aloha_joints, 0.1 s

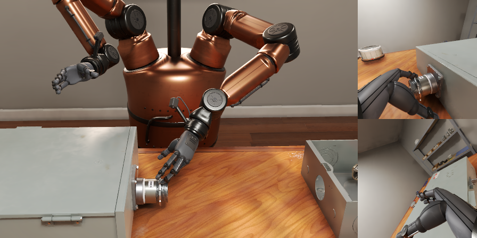R joints 35 34 24 143 1 -90 64, 497 -259 291, 95 32 5, 32 -94 -11, 81, tips 13 -10 103, 18 89 104, 3 90 105, -11 90 102. L joints 28 78 49 90 41 -18 -62, 605 -46 91, 2 -70 -71, -100 -2 0, 81, tips 13 11 103, 20 -89 104, 5 -98 103, -8 -34 55. Torso joints 108. Camera 1448 -24 634, -90 3 -44, 3 100 0
[0.494, 1.362, 0.851, 1.578, 0.719, -0.322, -1.082, 1.00, 0.013, 0.011, 0.103, 0.020, -0.089, 0.104, 0.005, -0.098, 0.103, -0.008, -0.034, 0.055, 0.615, 0.592, 0.414, 2.497, 0.021, -1.570, 1.125, 1.00, 0.013, -0.010, 0.103, 0.018, 0.089, 0.104, 0.003, 0.090, 0.105, -0.011, 0.090, 0.102, 0.108]

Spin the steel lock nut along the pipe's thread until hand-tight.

[0.586, 1.420, 0.914, 1.705, 0.605, -0.423, -1.062, 0.96, 0.013, 0.011, 0.103, 0.020, -0.090, 0.104, 0.005, -0.087, 0.106, -0.008, -0.034, 0.055, 0.616, 0.590, 0.414, 2.494, 0.022, -1.563, 1.126, 1.00, 0.013, -0.010, 0.103, 0.018, 0.089, 0.104, 0.003, 0.090, 0.105, -0.011, 0.090, 0.102, 0.107]
